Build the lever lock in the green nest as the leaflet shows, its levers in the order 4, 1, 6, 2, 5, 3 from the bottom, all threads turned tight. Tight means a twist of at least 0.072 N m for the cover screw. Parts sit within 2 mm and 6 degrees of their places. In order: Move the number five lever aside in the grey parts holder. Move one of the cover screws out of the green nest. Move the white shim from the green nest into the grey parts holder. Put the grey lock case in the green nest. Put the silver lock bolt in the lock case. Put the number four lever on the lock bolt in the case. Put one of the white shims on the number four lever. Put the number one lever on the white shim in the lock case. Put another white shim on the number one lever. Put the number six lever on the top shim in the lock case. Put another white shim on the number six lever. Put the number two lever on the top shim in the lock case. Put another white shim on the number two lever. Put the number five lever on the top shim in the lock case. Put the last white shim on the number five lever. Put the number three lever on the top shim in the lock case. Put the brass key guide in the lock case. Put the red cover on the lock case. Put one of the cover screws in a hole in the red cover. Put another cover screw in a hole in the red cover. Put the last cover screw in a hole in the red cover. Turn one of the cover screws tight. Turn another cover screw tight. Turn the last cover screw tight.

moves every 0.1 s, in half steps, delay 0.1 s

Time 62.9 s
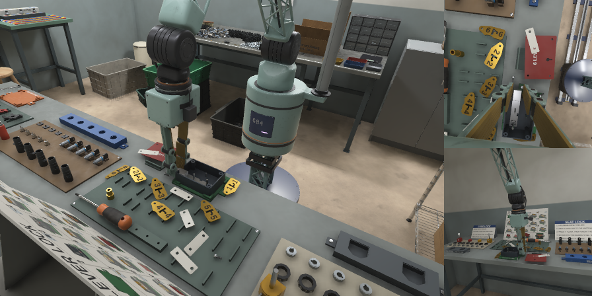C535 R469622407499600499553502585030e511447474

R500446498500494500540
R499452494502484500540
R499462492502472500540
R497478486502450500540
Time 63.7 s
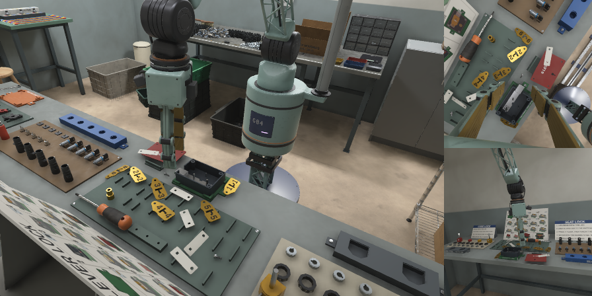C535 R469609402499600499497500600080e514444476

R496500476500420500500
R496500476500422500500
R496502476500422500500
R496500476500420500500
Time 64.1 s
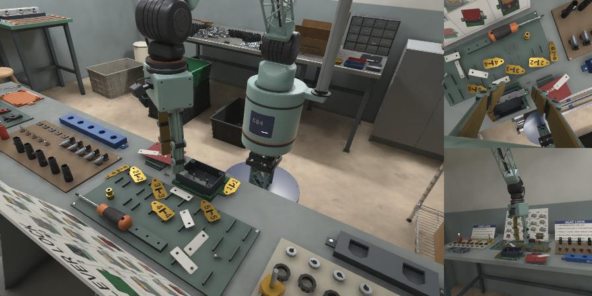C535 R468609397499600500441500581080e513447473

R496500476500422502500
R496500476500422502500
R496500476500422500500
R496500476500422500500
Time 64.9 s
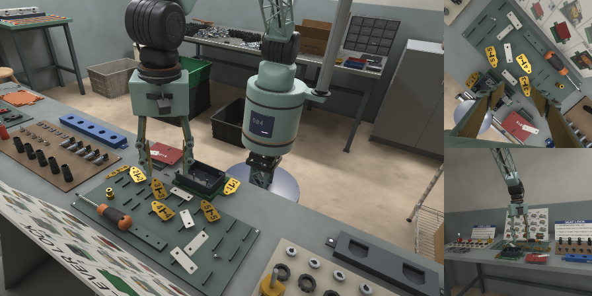C535 R466609386500600500403500474080e512452466

R496500476500422500500
R496500476500422500500
R496500476500422500500
R496500476500422500500
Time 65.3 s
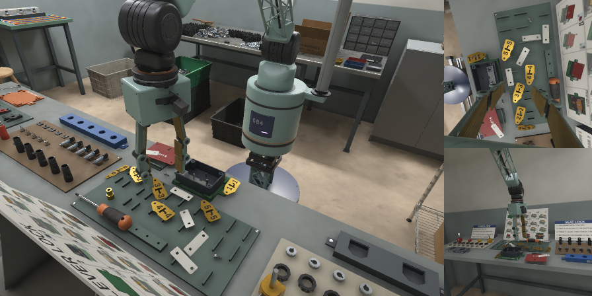C535 R466609381500600501434500425080e511455463

R496500476500420500500
R496500476498422500500
R496502478498422500500
R496500476500422500500
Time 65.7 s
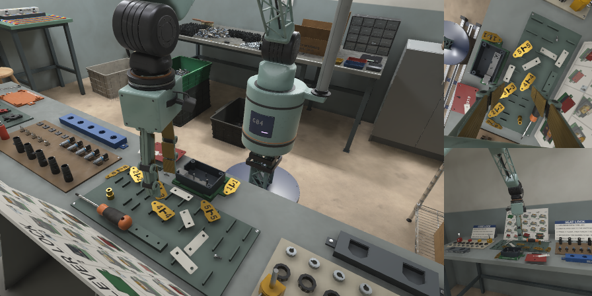C535 R465609376500600501481501402080e511457461

R496500476500420500500
R496500476500420500500
R496502478498424500500
R498514478500434500500
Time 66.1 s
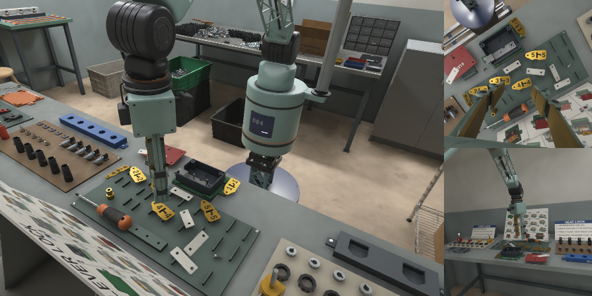C535 R464609371500600501540501408080e511460458

R498522484500448500500
R499536490498470500500
R498542498498490500500
R498540500
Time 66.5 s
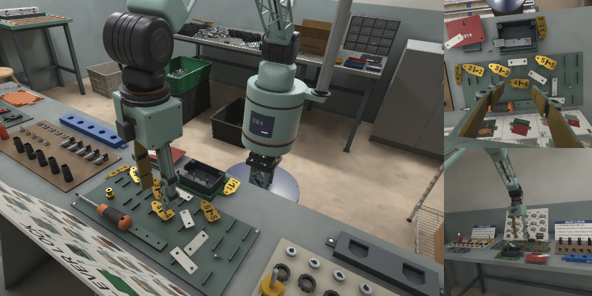C535 R464615367500600501572501431080e509465453

R500530500
R500512502
hold
R500500500
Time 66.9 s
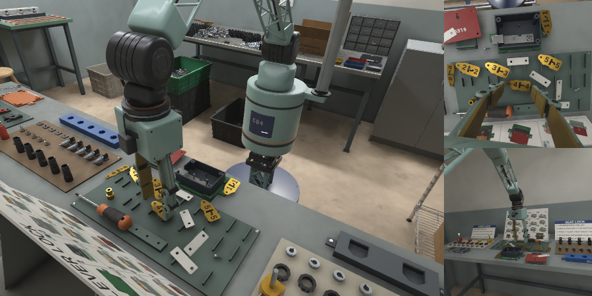C535 R464620367500600501572501431080e508467452

hold
hold
hold
R500512500
R500524500500498500500
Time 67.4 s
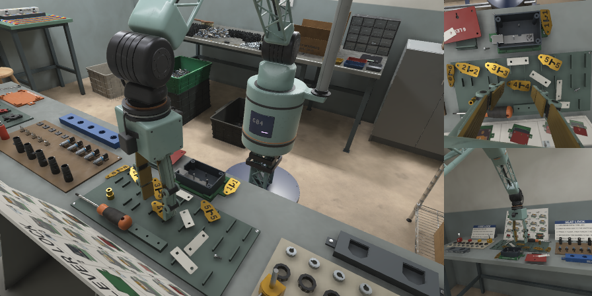C535 R464620367500600501572501431080e508467452

R500530498
R500522500
R500510500
R500502500
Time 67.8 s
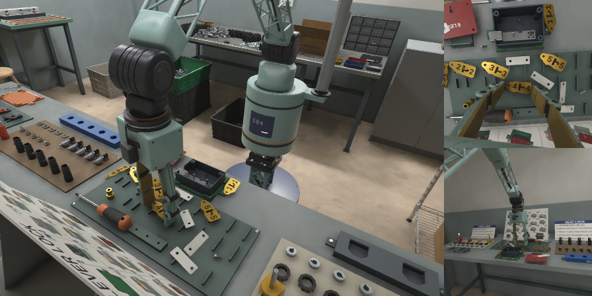C535 R464625367500600501573501431080e507469450

hold
R500500500500500500490
hold
hold
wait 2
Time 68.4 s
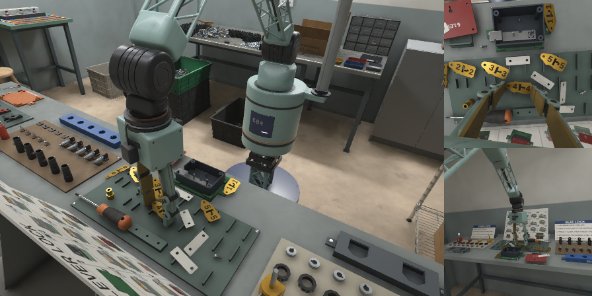C535 R464625367500600501573501431074e507469450

hold
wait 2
R500484500
R500468500500502500500
R504458502500508500500
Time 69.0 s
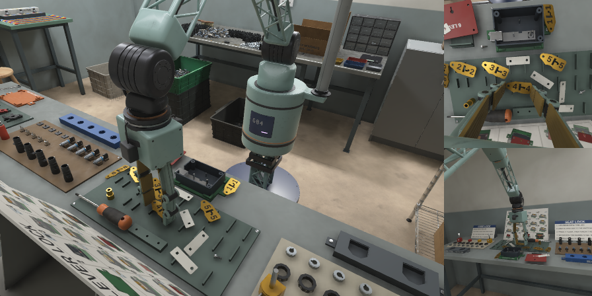C535 R464623367500600501572501431074e507469451

R505462507500516500500
R511474513500536498500
R514482519500556498500
R520494526500568500500
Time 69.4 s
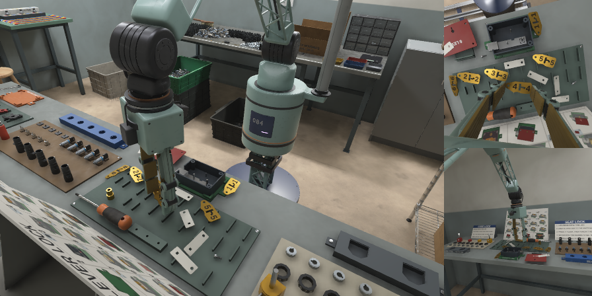C535 R466616370500600500552500414074e510463455

R521498528502572500500
R521498528502574500500
R522498526502574498500
R522498526502574498500
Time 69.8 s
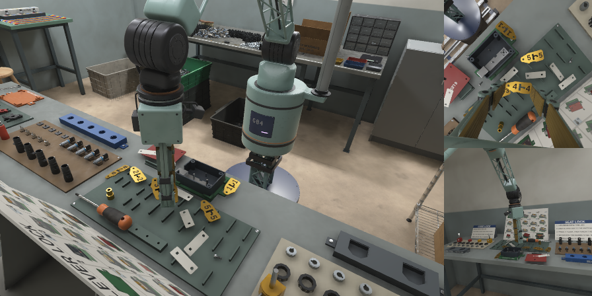C535 R470616376500600500499500400074e513458459

R522498526502574500500
R520498526500574500500
R521498528500574500500
R521498528500574498500
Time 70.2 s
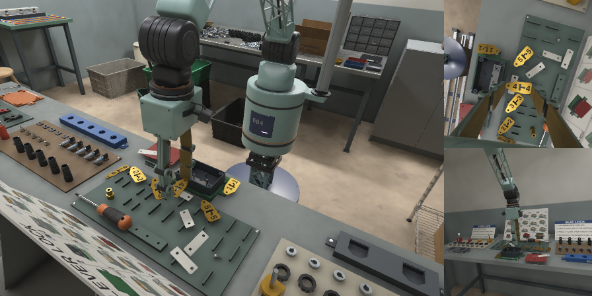C535 R475615382499600500445499416074e515454462

R522496526502572498500
R521498528502574498500
R522498526502574500500
R522498526500574500500
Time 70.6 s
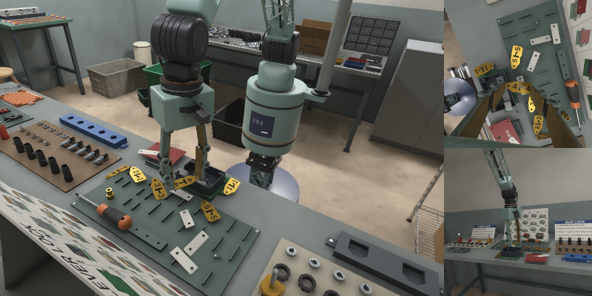C535 R479615388500600500409500458074e518450465

R522496526500574500500
R521498528502574498500
R522498526502572498500
R520498524502570498500
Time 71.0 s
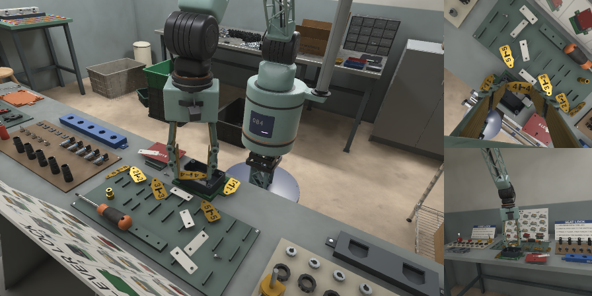C535 R484614393500600500401500513074e521446469

R518498524500566498500
R514502519500552500500
R511506513500534500500
R505512507502518498500
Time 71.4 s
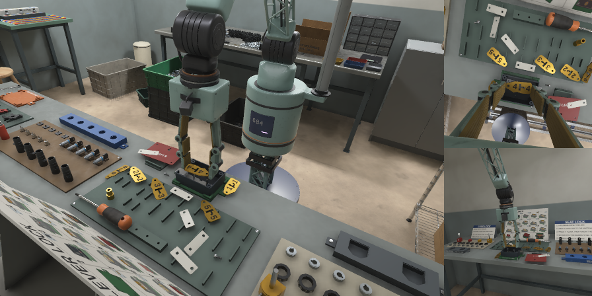C535 R487615398499600499413500550074e522444471

R500516504
R498512500500502500500
R500504500
hold
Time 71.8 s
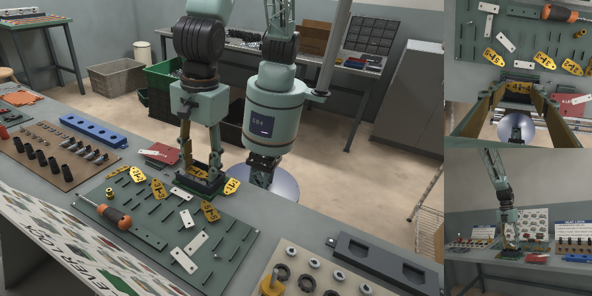C535 R487617398500600500415500553074e521445470

hold
R500506500500500498500
R500512500502500498500
R500516500
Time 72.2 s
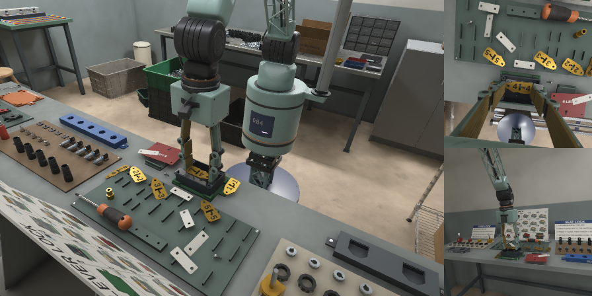C535 R487619398501600501415500553074e521446469

R500514500
R500512500
R500512498
hold
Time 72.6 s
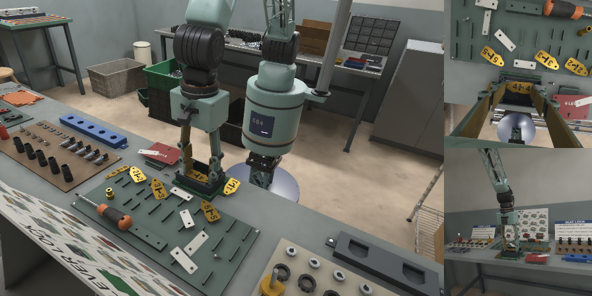C535 R487621398501600501415500553074e520448467

R500502500
hold
hold
R500502500500500500510
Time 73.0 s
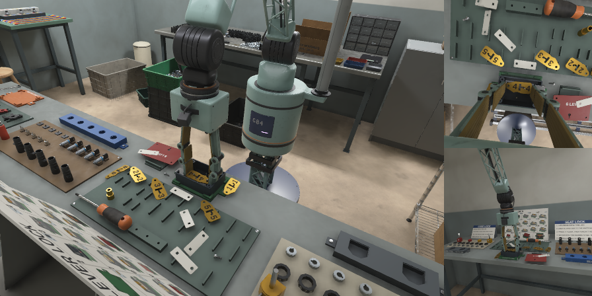C535 R487621398501600501415500553074e520448467

R500502500500500500504
hold
hold
hold
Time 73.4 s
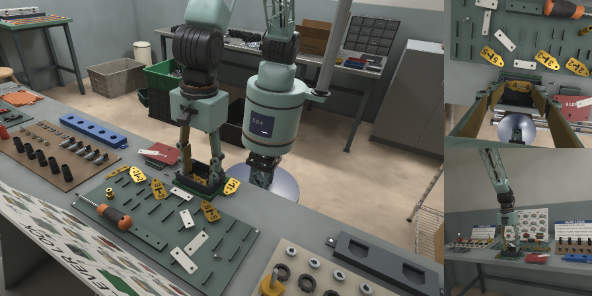C535 R487621398501600500415501553078e520448467

hold
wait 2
R500486500
R498470498502500500493
R489458489
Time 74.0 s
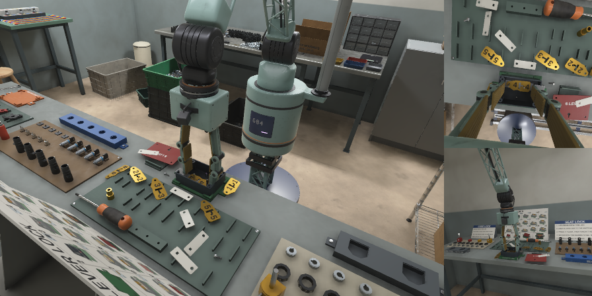C535 R487618398501600501415501553078e521447469

R478464476500500500500
R464478458
R455494447500500502500
R462510456
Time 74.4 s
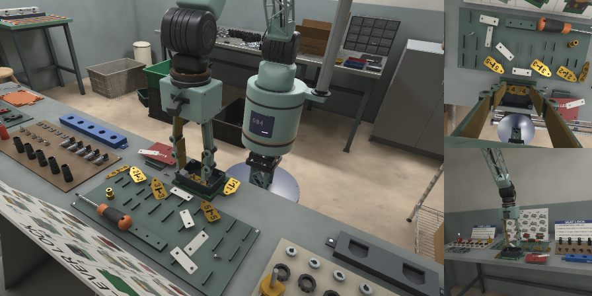C535 R480613390501600501415500553071e518449467

R478516474
R489520487
R495522493
R496522498
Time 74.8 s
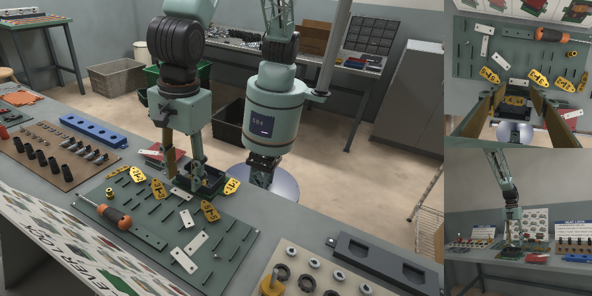C535 R477617386501600501415500553071e516453463

R498522498
R500514500
hold
hold
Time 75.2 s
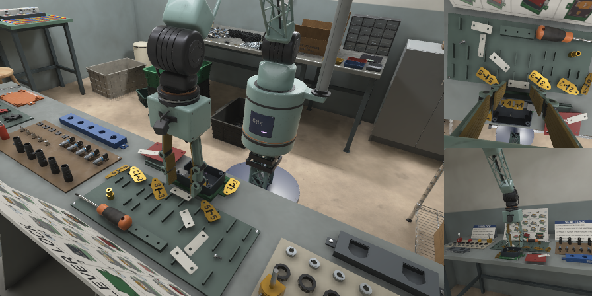C535 R477620386500600501415500553071e515454462

hold
hold
R498512500498500500500
R498524500
R498528500
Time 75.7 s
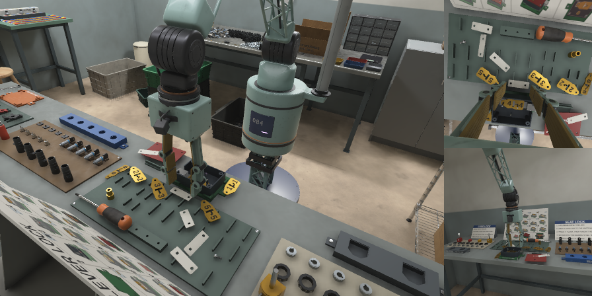C535 R477622386500600500415500553071e514455461

R500522498
R500512500
hold
hold
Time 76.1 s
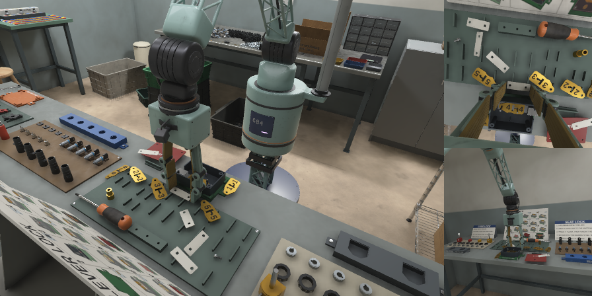C535 R477626386500600500415500553071e514457460

R500500500500500500490
hold
hold
hold
